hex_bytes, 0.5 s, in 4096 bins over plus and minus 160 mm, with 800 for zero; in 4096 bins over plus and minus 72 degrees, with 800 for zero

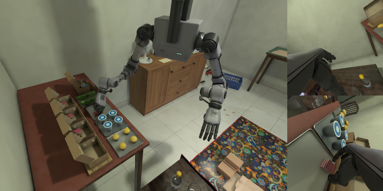R -311 740 793, -56 80 -20, 45 9 -89, 24, tips 15 20 124, 23 73 125, 5 43 74, -11 40 66, -27 38 59. L 364 626 539, -8 98 -16, 43 18 89, 96, tips 15 12 123, 26 -105 124, 5 -106 125, -16 -106 122, -40 -102 103. Base. Camera 1583, 3 59 81, 100 -5 0

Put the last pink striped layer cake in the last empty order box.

858812871800800800E3C80185B8007EE7A5800800800800800800800800800800800800800800800800000800800800800800800800800800800800800800800800800800800
